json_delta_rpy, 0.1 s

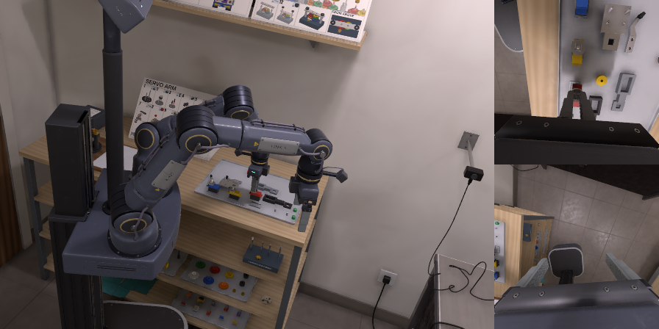R 528 -190 359, 0 0 -100, 0 -100 0, 110. L 449 320 84, 0 -1 -100, 35 94 -1, 11. Base. Camera 272 -1218 1136, 7 85 -52, 99 -1 13

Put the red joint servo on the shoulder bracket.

{"left": {"position": {"x": -13.8, "y": 14.4, "z": 9.9}, "rotation": {"roll": 0.2, "pitch": 0.1, "yaw": -2.1}, "grip": 0.00}}
